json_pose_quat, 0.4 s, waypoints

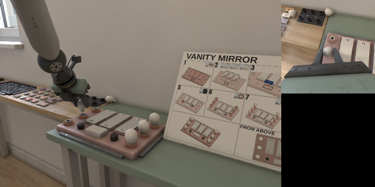R 365 352 799, 21 55 -81, 93 -36 0, 33. Base. Camera 489 -390 1061, 12 95 -30, 99 -13 -1
{"arm": {"position": [0.365, 0.352, 0.799], "rotation": [0.177, -0.784, -0.537, -0.257], "gripper": 0.033}, "base": [0.000, 0.000, 0.000]}

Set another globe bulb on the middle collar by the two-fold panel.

{"arm": {"position": [0.365, 0.352, 0.796], "rotation": [0.177, -0.785, -0.536, -0.256], "gripper": 0.027}}
